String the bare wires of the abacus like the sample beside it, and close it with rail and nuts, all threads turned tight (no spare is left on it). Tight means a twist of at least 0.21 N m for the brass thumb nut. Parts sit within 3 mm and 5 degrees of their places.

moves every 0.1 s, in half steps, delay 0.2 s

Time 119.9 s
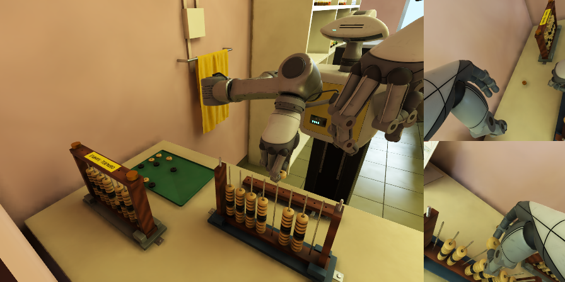C530 R534587351500600500442500419011t517532623i518570623m507548569r489546562e500562444 L548540312500600500597500525054t513484634i526414635m506414635r489456571e643541327

hold
hold
R497498506
R497500508
hold
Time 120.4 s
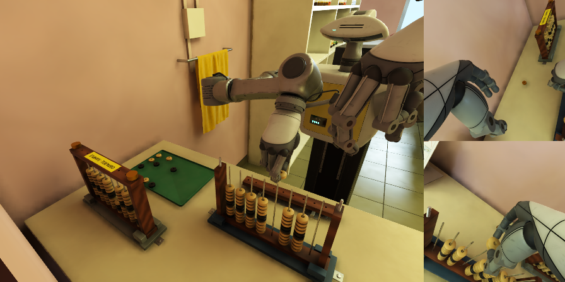C530 R534587351500600500442500419011t517532623i518570623m507548569r489546562e500562443 L548540312500600500597500525054t513484634i526414635m506414635r489456571e643541327

hold
hold
R500512504
R498528504
R498536502
R500532502
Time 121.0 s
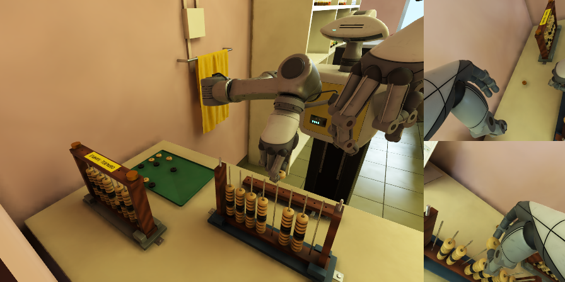C530 R534588352500600500442500419011t517532623i518570623m507548569r489546562e500562444 L548540312500600500597500525054t513484634i526414635m506414635r489456571e643541327

R502526504
R502522504
hold
R500504502
hold
